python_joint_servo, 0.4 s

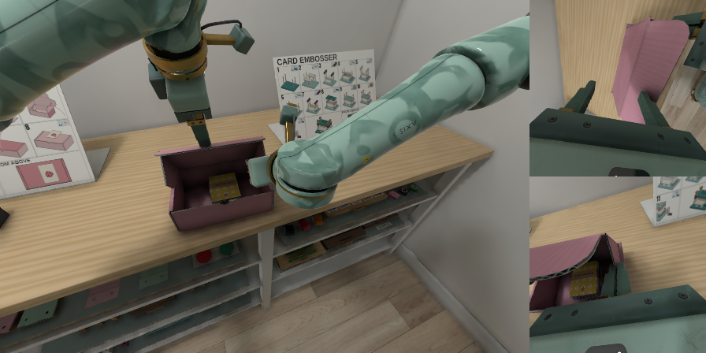R joints 138 31 -123 133 -165 89 87, 566 -123 127, 83 2 -56, 4 -100 2, 2. L joints 118 9 -70 88 121 -132 32, 587 -2 240, 46 -2 -89, -89 0 -46, 76. Torso joints 170. Base. Head -16 42. Camera 226 -23 407, 71 -20 -67, -28 -96 0
right.servo_j([2.410, 0.548, -2.145, 2.326, -2.884, 1.552, 1.515])
right.gripper.move(0.002)
left.servo_j([2.052, 0.155, -1.221, 1.539, 2.105, -2.308, 0.560])
left.gripper.move(0.076)
torso.move(0.170)
base.move(0.000, 0.000, 0.000)
head.move(-0.279, 0.734)

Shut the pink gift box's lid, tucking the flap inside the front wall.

right.servo_j([2.412, 0.556, -2.135, 2.321, -2.857, 1.540, 1.506])
right.gripper.move(0.000)
left.servo_j([1.997, 0.170, -1.240, 1.590, 2.046, -2.277, 0.572])
head.move(-0.277, 0.734)
